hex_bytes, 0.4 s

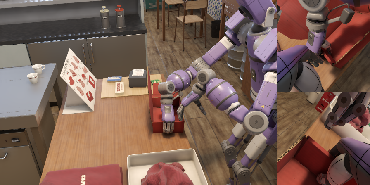R 109 922 1135, -7 100 2, 3 2 -100, 6, tips 16 36 124, 21 59 125, 4 57 125, -12 57 122. L 224 811 1106, 24 96 -13, 96 -25 -15, 96, tips 15 12 123, 21 -106 124, 4 -106 125, -12 -107 122. Base. Camera 1764, -3 52 86, 100 6 0

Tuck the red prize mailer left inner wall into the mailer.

7F980377D7FE7FD7E3E758027FD80480082680280281E7F780081D8017DA8197FE800800800000800800800800800800800800800800800800800800800
